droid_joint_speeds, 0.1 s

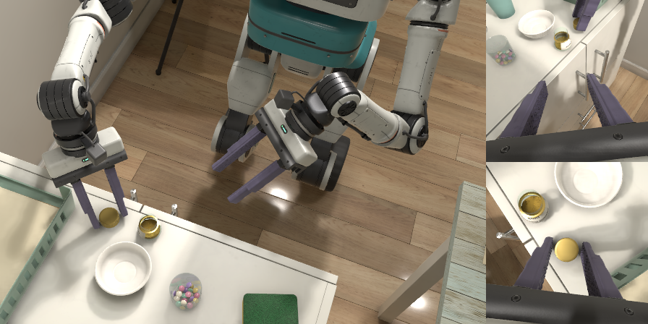R joints 80 26 -59 51 -104 85 -28, 679 -205 22, 25 28 -93, 76 -65 0, 44. L joints 43 10 -30 110 -143 88 5, 555 -14 74, 55 -54 -64, -70 -71 0, 62. Torso joints 212. Camera 1026 124 956, -51 -12 -85, -34 94 7

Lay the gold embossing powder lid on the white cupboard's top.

[0.00, 0.00, 0.00, -0.01, 0.00, 0.00, -0.01, 0.60, 0.02, 0.01, 0.00, 0.01, 0.01, 0.05, 0.02, 0.52, 0.001]
